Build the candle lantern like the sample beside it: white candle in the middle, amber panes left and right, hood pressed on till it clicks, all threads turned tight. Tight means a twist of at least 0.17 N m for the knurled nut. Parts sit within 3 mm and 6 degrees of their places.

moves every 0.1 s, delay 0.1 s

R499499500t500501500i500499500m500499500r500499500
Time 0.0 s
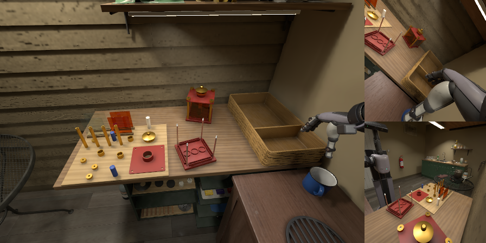C537 R591579332500600500498500600081t513490603i518589604m503590605r489590602e606571245

R496499501t500509501i500491501m500491500r500491500
R490499503t500511501i500486501m500488500r500488500
R483500506t500514501i500486501m500488500r500489500
R477500509t500512500i500488500m500488500r500488500
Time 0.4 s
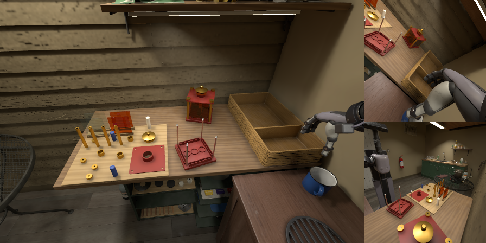C537 R589579333500600500498500600064t513501605i518576606m503578605r490579602e606571246

R473500510t500512500i500489500m500488500r500488500
R471499511t500512500i500490500m500488500r500488500
R470499511t500512500i500493500m500488500r500488500
R471499511t500505500i500494500m500495500r500495500
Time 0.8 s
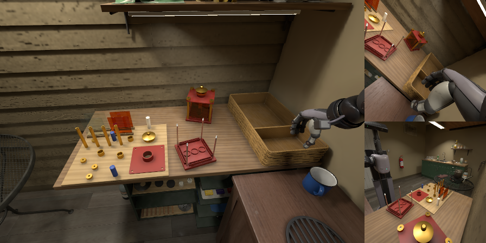C537 R580579336500600500498500600036t513515605i518563606m503564605r490564602e605567250

R471500510t500503500i500496500m500495500r500495500
R471500510t500500499m500499500
R471499510t501512497i500492498m500495499
R471499511t500502500i500499500m500499500
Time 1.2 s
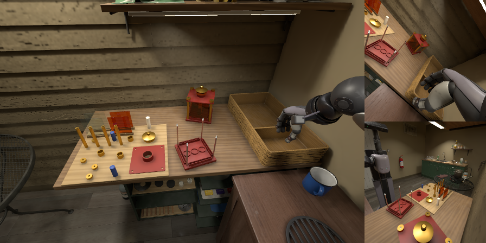C537 R572579339500600499499501600029t513518604i518559606m503560605r490560602e603563253

R471499511t501509499i500495499m500497499
R471500511t499496501i500503500m500501500
R470499511i500503500
R470499511
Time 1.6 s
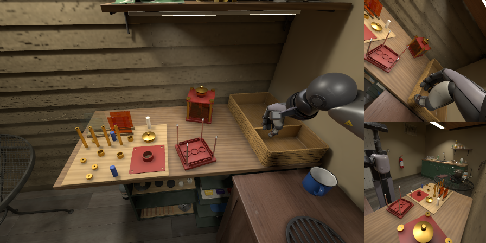C537 R562579343500600499499501600021t513523604i518556605m503558605r490559602e600559258

R470499510
R471500510
R471500510
R471499511
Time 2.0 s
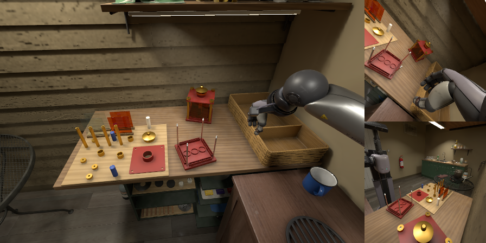C537 R552579348500600499499501600027t512520604i518559605m503559605r490559602e595553265

R473499510
R477499508
R484499505
R491499502
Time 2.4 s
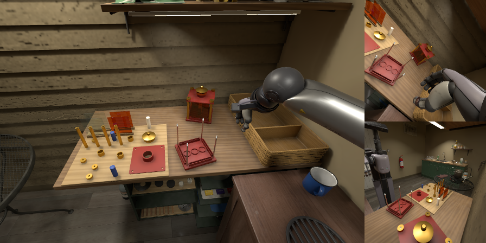C537 R544579351500600499499501600027t512520604i518559605m503559605r490559602e591550270

hold
hold
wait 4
R498498499
hold
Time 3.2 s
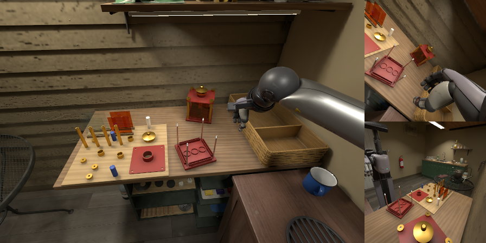C537 R543579351500600500499500600027t512520604i518559605m503559605r490559602e591550270

hold
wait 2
Rt500498501i500502501
Rt500492501i501510502m500506501r500495498
Rt500481501i501520501m501516502r501483487
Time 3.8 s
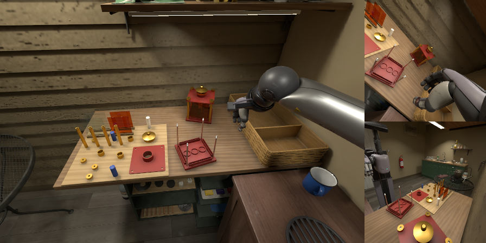C537 R543579351500600500499500600031t512517605i518563606m503560605r490558602e591550270

Rt500475499i502524499m501525501r502475470
Rt500477498i502520497m502524499r502481462
Rm501516498r501491469
Rr501498485
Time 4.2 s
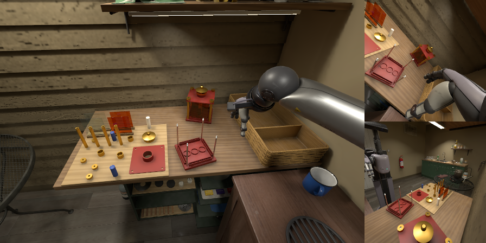C537 R543579351500600500499500600081t512491604i520588605m505587606r492533563e591550270

Rr500499494
Rr500501496
hold
B501504500
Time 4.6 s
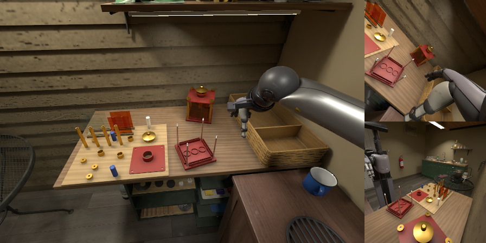C537 R543579351500600500499500600081t512489603i520589604m505590605r492534556e591550270

B504512500
B509524500
B513536500
B517546500
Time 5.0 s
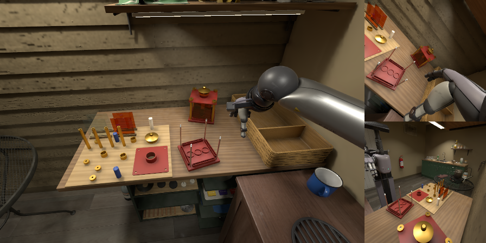C537 R542579351500600500499500600081t512489603i520589604m505590605r492534555e589549271

R497500501 B519553501
B521559501
B522563500
B523564500
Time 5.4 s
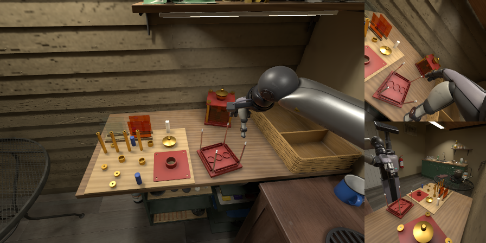C537 R543579351500600500499500600081t512489603i520589604m505590605r492534555e590550271

B523563501
B522559501
B520554500
B517546500
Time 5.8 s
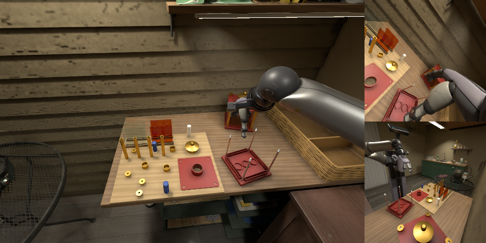C537 R543579351500600500499500600081t512489603i520589604m505590605r492534555e594550269

B513537500
B509526500
B505515500
hold
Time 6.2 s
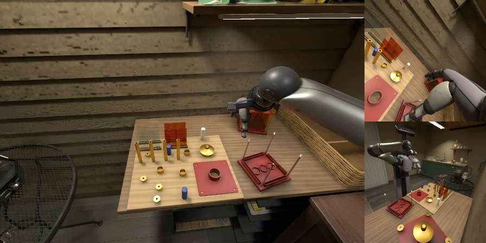C537 R543579351500600499499501600081t512489603i520589604m505590605r492534555e593550270

hold
hold
hold
hold
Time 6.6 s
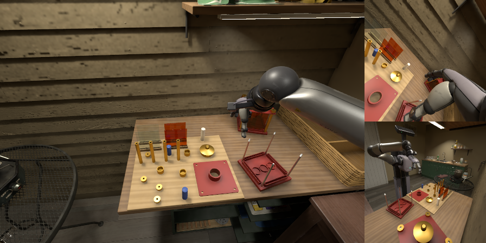C537 R543579351500600500499500600081t512489603i520589604m505590605r492534555e590550270

hold
hold
hold
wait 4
R494502501t500510501i500490501m500493500
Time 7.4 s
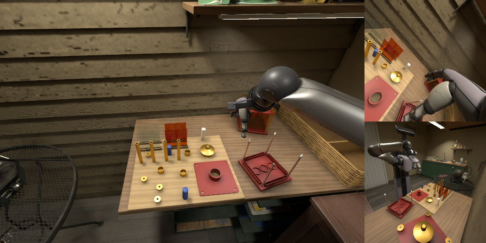C537 R543579351500600500499500600081t512489603i520589604m505590605r492534555e591550270

R488506504t500517501i500484501m500487500
R478511508i500486501m500487500
R471516511t500512500i500488500m500488500
R466519512t500513500i500488500m500488500
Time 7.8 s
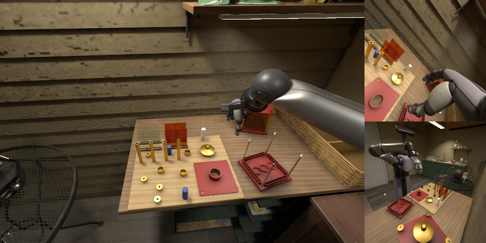C537 R537582353500600500499500600055t512506604i520573605m505575605r492534555e588549274

R465520513t500514500i500488500m500488500
R464519513t500506500i500495500m500488500
R465519513t500503500i500495500m500495500
R464520513t500502500m500495500
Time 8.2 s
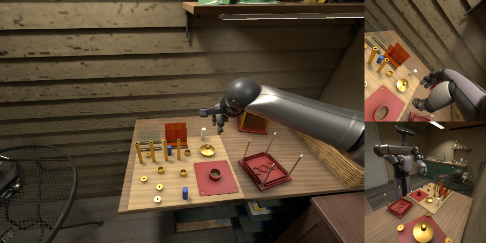C537 R526589358500600499499501600033t512517604i520562605m505562605r492534555e580547281

R464520513t500499500i500499500m501500500
R464520513t501513497i499493498m500493498r500500499
R464519513t500502500i500499500m500499500r500499500
R464519512t501512498i499494499m500494499r500500499
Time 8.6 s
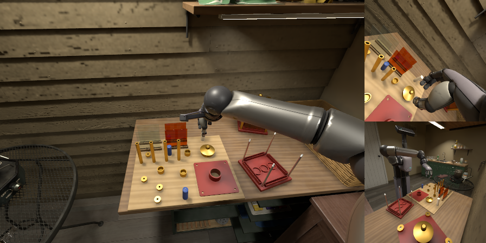C537 R516595362500600499499501600023t513522603i520557605m505558604r492534555e574548287

R464520512t500496501i500502501m500502501r500500501
R465520512
R465520513
R466521512
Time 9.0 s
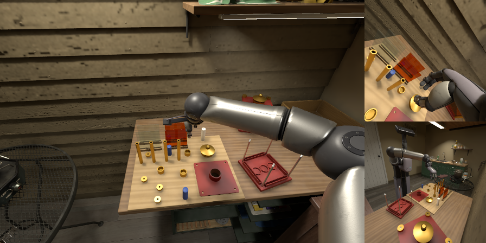C537 R503603367500600500499500600025t513521604i520558605m505559605r492534556e561550295

R469522511501501500500i500501500
R477521507
R487518504
R494512501500500500500
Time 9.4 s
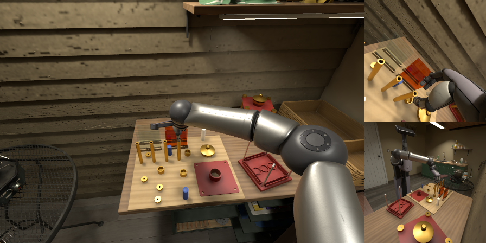C537 R495609370501600500500500600027t513520604i520559605m505559605r492534556e553553298

hold
R499502499
hold
hold
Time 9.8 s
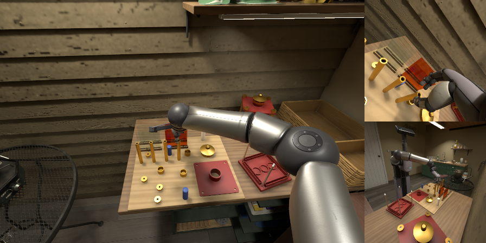C537 R494612371500600500500500600027t513520604i520559605m505559605r492534556e552554299

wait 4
R500499499
hold
hold
hold
R502502498
R504507498
R504517498
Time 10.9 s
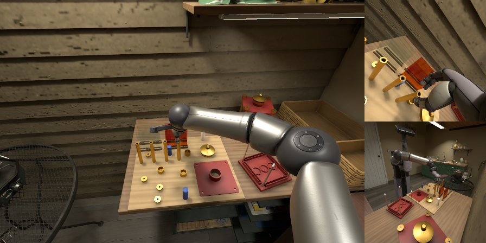C537 R495613371500600500499500600027t513520604i520559605m505559605r492534556e553554299

R502525499
R500526499
R499521499t500504500i500496500m500496500
R499512499i500495500m500495500
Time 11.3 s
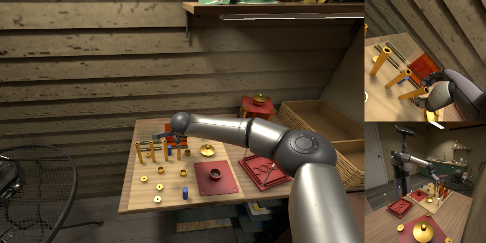C537 R496621371500600500500500600026t513520604i520559605m505559605r492534556e553558300

R500507499t500504500i500495500m500495500
Rt500504500i500495500m500495500
R499501499i500495500m500495500
R499500499t500503500i500495500m500495500
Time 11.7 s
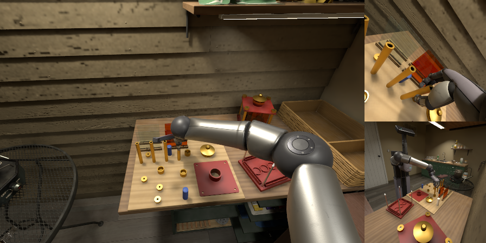C537 R496623371500600500500500600014t513525604i520552606m505552605r492534556e553558301

Rt500504500i500494500m500495500
Rt500504500i500494500m500495500
Rt500499500i500494500m500497500
Rt500503499i500498499m500499499r500500499
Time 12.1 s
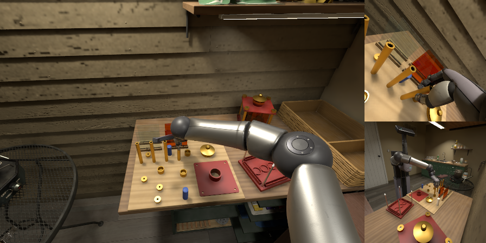C537 R496623371500600500500500600008t513527605i520547606m505548606r492534556e552558301

Rt501508497i499498498m500497498r500500497
Rm500498498
Rt501507499i499498499m500497499
R499496499t500505499i499496499r500500498e502502500
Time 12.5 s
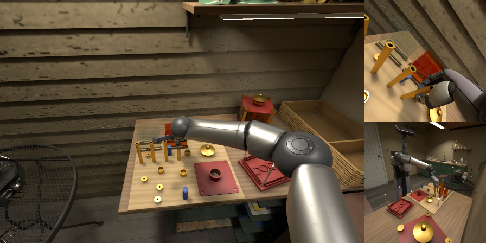C537 R496623371500600500500500600007t513528604i520547605m505548605r492534553e552558301

R499490499r500500498
R500478499r500500498
R501462499t501506499r500501498
R506450499
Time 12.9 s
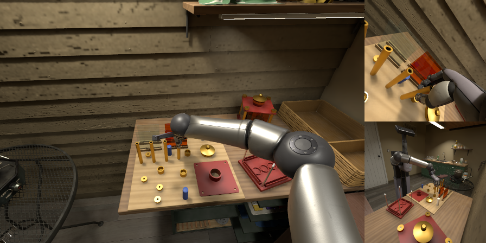C537 R496619371500600500500500600007t512528604i520547605m505548605r492534551e553558300

R516443500501501500500
R530445501500503500500
R544453502500504500500
R554462502500505500500t502507498r500501499
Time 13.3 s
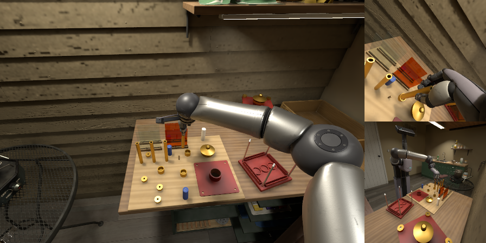C537 R504599371500600500502500600007t512528605i520547605m505548605r492535550e559550295

R560468503500505500500
R562471503500505500500
R562472503500505500500
R562473503500506500500t501507498
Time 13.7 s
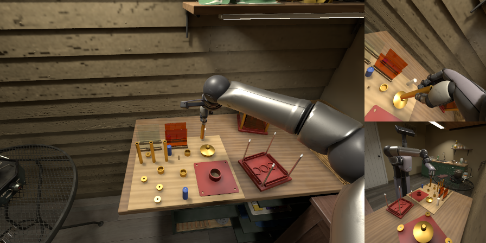C537 R525589372500600500508500600007t513528605i520547606m505548605r492536549e570548289

R563473503500506500500m500496499r500500499
R562473503500506500500
R562473503500505499500m500496498
R562475503500505499500
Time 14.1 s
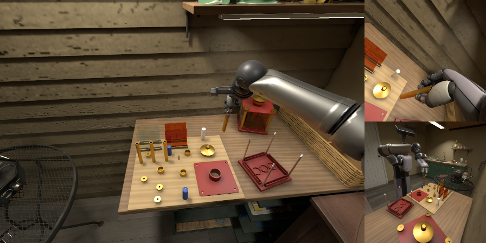C537 R546581373499600500514500599007t513528605i520547606m506547606r492536548e578548283

R564477503500505499500
R566483503500506500500
R566488503500506500500
R567495503500506499500
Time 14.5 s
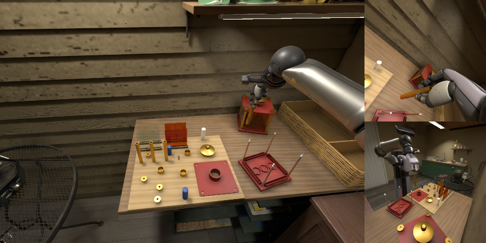C537 R568574374499600500520500598007t513528605i520547606m506547605r492536548e582549280

R567501503500506499500
R560511502500506499500
R548524502
R532529501501503499500
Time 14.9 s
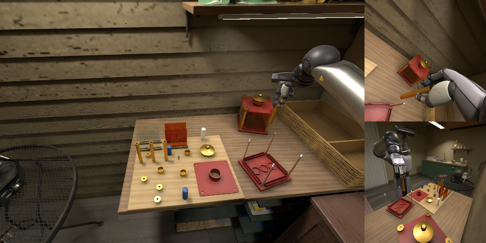C537 R587576375500600500526500597007t513528605i520547606m506547605r492536548e583551280

R517526500
R506517499
R500509499
R498504499500500500500
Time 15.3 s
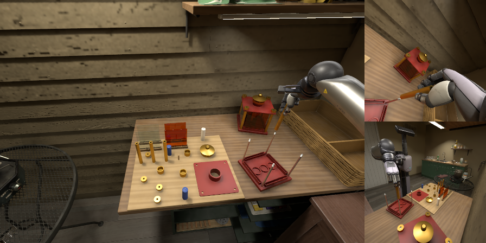C537 R594585376500600500528499596007t513528605i520547606m506547605r492536548e587555279

R499502499
R499501499
hold
hold
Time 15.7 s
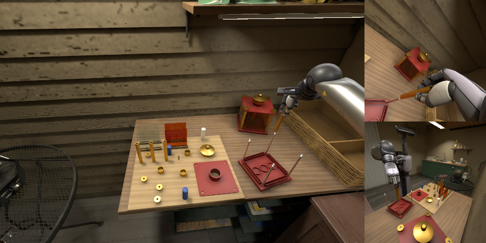C537 R594586376500600500528500596007t513528605i520547606m506547605r492536548e587556279

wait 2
R499500499498500499500
R499501498498500498500
R499502498
R499502499
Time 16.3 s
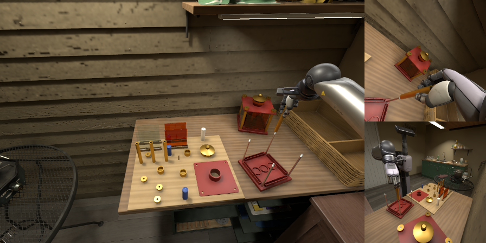C537 R594586375501600499528501596007t513528605i520547606m506547605r492536548e586556279

R499503499
R499503499
hold
hold
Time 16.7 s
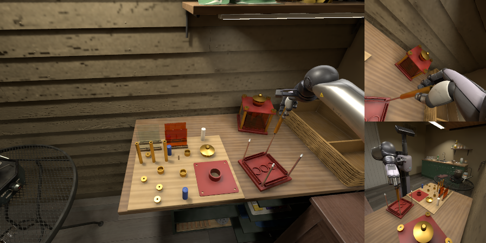C537 R594588375502600498528501596007t513528605i520547606m506547605r492536548e587556279

hold
R499504499
R499511499
R499522499
R499530499
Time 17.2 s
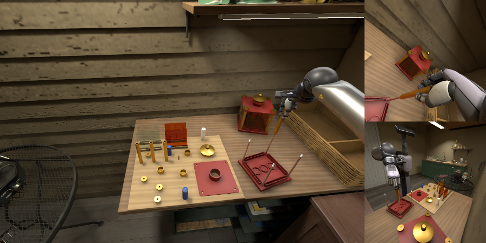C537 R594590375502600498528501596007t513528605i520547606m506547605r492536548e588557279

R499536499
R499539499
R499539499
R499539499
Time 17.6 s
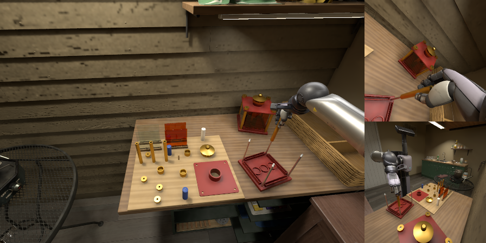C537 R594602375502600498528501596007t513528605i520547606m506547605r492536548e590561278

R499538499
R499537499
R499531498
R499523498
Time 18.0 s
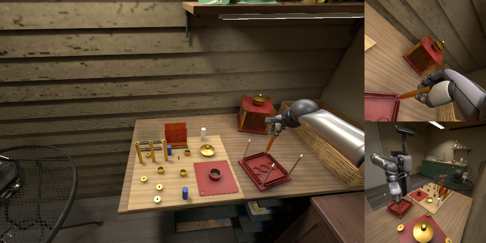C537 R594616375502600498528501596007t513528605i520547606m506548605r492536548e590565279

R499515499
R499508499
hold
hold
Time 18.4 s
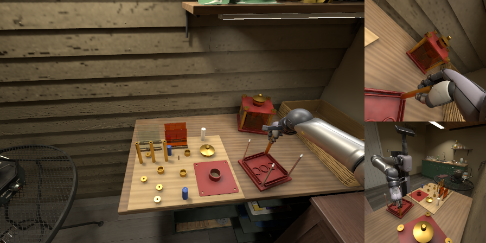C537 R594621375502600498528501596007t513528605i520547606m506548605r492536548e591567279

R499499499
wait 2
Rt501504499i500498499m500498499
R499499499500499500500t501500500i500499500m500499500
Rt500498500i500502500m500502500
R499498499500500500500t500497500i499503500m500503500
Rt500496500i500504500m500504500
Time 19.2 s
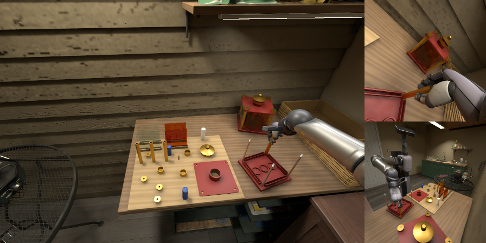C537 R594621375502600498527501596010t513527605i520549606m506549606r492536548e591567279

Rt500493500i500510500m500509500r500499502
Rt500495500r500499504
Ri500506500r500499505
Rr500499504
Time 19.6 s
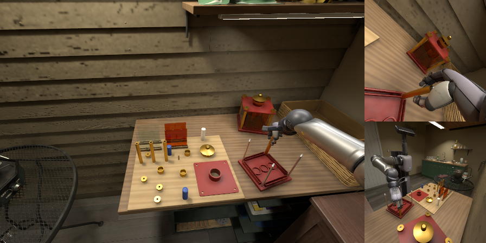C537 R594621375502600498528501596025t513521605i520558606m506558606r492535552e591567279

Rr500499503
R499497499
R499493499
R499484499r500500501
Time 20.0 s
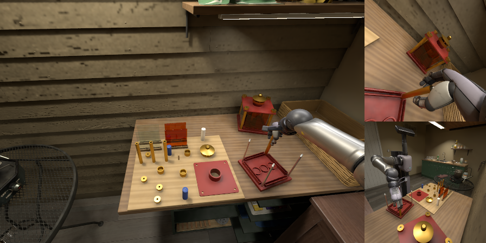C537 R594620375502600498528501596026t513520605i520558606m506559606r492534555e591566279

R499474499e501496498
R499466499
R499462499
R499466499
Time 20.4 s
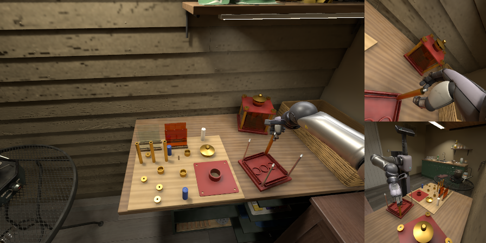C537 R594611375502600498528501596026t513520605i520558606m506559606r492534555e591564278

R499474499
R499483499
hold
hold
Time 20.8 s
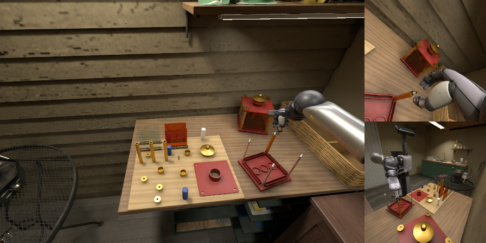C537 R594604375502600498528501596026t513520605i520558606m506559606r492534555e590562278

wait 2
R495495499t500499500
R488492499500498500500
R473493498500495500500
R457496496500492500500
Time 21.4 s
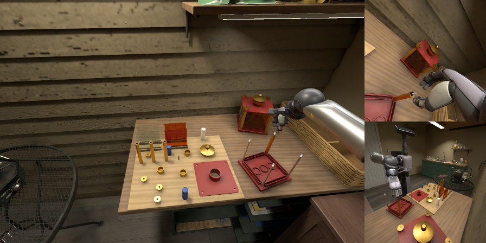C537 R592603375502600498527501596026t513520605i520558606m506559606r492534555e590561278

R443498495500490500500
R435499495501489500500
R430499494501488500500
R428500494500487501500
